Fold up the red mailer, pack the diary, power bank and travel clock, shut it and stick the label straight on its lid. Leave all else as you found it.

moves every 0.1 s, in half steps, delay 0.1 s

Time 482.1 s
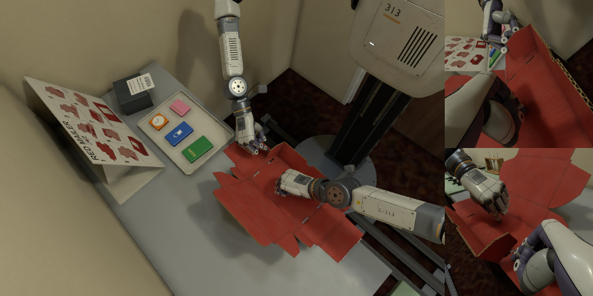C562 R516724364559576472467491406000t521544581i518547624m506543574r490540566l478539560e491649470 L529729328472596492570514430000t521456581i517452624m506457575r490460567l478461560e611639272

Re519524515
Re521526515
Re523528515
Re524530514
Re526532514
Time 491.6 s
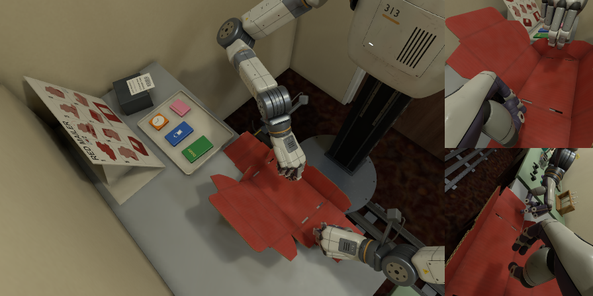C562 R529708337484598488557499418024t516529623i523568625m506568624r490540565l479539559e496673438 L553721297490584554599515496000t521456581i517452625m506457575r490460567l478461560e630621266

R495554497 L500512437546466481500e508540501
R498554498 L497514442542466481500e506542501
R498552498 L498510464526478488500e504528501
R498550498 Le506510501
R498544500
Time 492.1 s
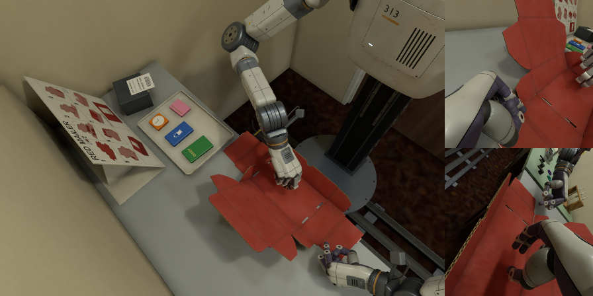C562 R528722336484598488557499418030t515525624i524569625m506570625r490540566l479539560e499678440 L554723285484564575597498523000t521456581i517452625m506457575r490460567l478461560e633629266

R498534502
R500528500
R500526500 L500500498
R498526502i500502501
Ri500503502
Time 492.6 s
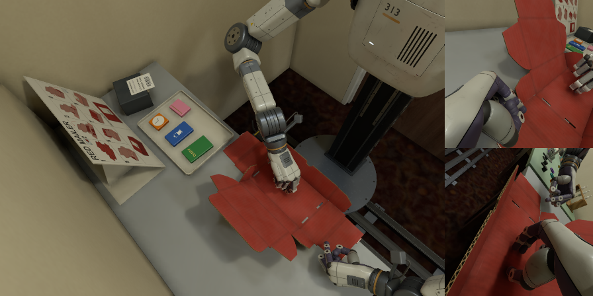C562 R528728336484598486557498418029t515524624i524567624m506570625r490540566l479539560e501679440 L554723285484564575597498523000t521456581i517452625m506457575r490460567l478461560e633629266

Ri500504502
Rt501501501i501505502
Ri501507502
hold
Ri501508502 L495504495
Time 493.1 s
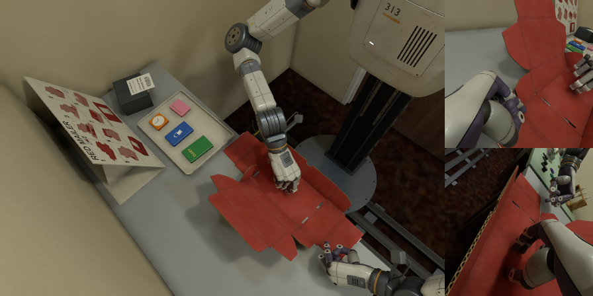C562 R528728336484598486557498418029t514524624i523566625m506570625r490540566l479539560e501680440 L554723285484564575597498523000t521456581i517452625m506457575r490460567l478461560e633630266

Rt502501500
Ri502509502
hold
Ri502510502
Ri502511502
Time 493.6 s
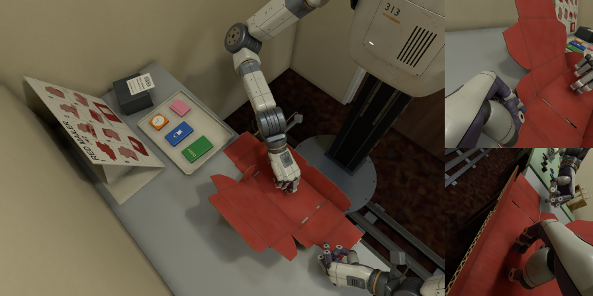C562 R528728336484598486557498418029t515524624i523566625m506570625r490540566l479539560e501680440 L554723285484564575597498523000t521456581i517452625m506457575r490460567l478461560e633630266

L479508485
Rt502501500i502512502 L448516464e465536507
L430526477e461554512
Ri502513502 L434536520e476558514
L463524548494494499500e509534505
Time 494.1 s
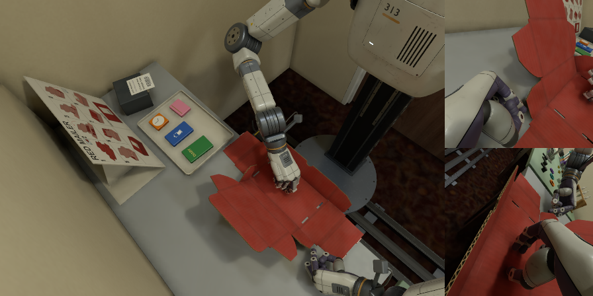C562 R528728336484598486557498418029t515524624i524567625m506570625r490540566l479539560e501680440 L545726281484564575597498523000t521456581i517452625m506457575r490460567l478461560e627636268

Ri502513502 L507496547484486500500
Ri502514502 L533474541474480502500
L525466547470476503500i500501500
Ri502514503 L506466554468476503500
Ri502515503 L492474556468476503500
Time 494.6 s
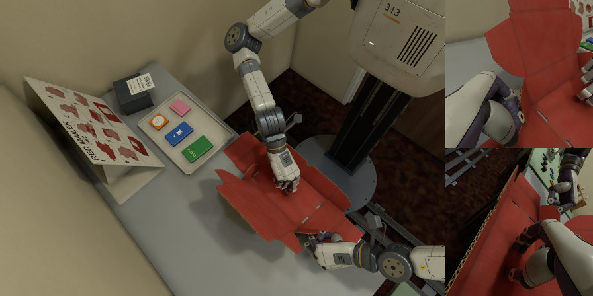C562 R528728336484598486557498418029t515525624i524567625m506570625r490540566l479539560e501679440 L545723295472577557592505538000t521456581i517450625m506457575r490460567l478461560e641637267

L482486553468474505500i500502499
Ri502516502 L475498544471470511500
Ri502517502 L467506537474466516500
Rt502500501 L462514530474466516500i500499500
Ri502518502 L461518522476470516500e468582541
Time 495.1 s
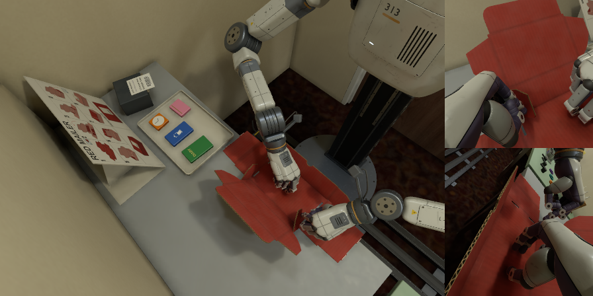C562 R528728336485598486558497418029t515525624i523567625m506570625r490540566l479539560e501679440 L539721306454585525578525557000t521457581i518455623m506457575r490460567l478461560e652658275

L466522513480474513500
Rt502499500i502518502 L473520506485480510500i500498501
Rt502498500i502518502 L482516503489488506500i499497501
Ri502519502 L490512498492494503500i499496501
Rt502498500 L493508497i499496501
